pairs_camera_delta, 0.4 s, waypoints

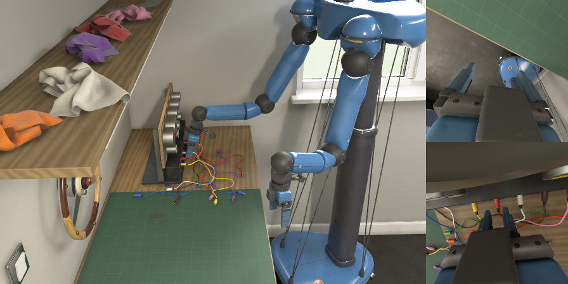R -117 58 2061, -25 85 46, -2 -48 88, 27. L 241 265 1538, 3 88 48, -27 -45 85, 94. Base. Camera 1958, -3 -88 -48

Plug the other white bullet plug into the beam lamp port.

R: position x=+39 y=+10 z=-61 rotation rx=+5.1 ry=-11.3 rz=-1.1 | L: position x=+0 y=+0 z=+0 rotation rx=+0.0 ry=+0.0 rz=+0.1 | base forward=+0 left=+0 turn_left=+0.0
